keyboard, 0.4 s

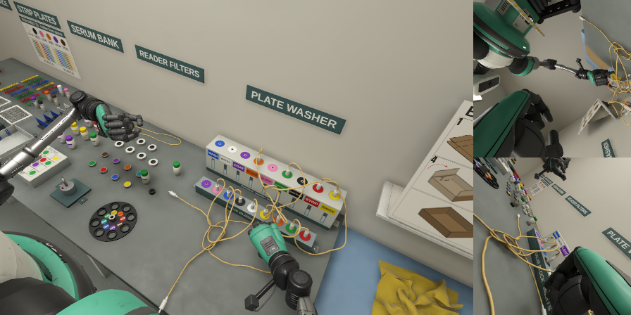R 104 692 378, 2 81 59, -53 -48 69, 0, tips 22 46 82, 17 49 125, 6 44 75, -10 40 66, -22 38 60. L -230 476 584, 99 -10 4, -4 0 100, 6, tips 17 -32 106, 18 -62 108, 6 -44 74, -10 -40 66, -21 -39 59. Base. Camera 754, 5 70 71, 100 -7 0

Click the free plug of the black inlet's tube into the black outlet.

R> d2 f17 w19 thumb -1 -1 0 index -1 1 1 L> x1
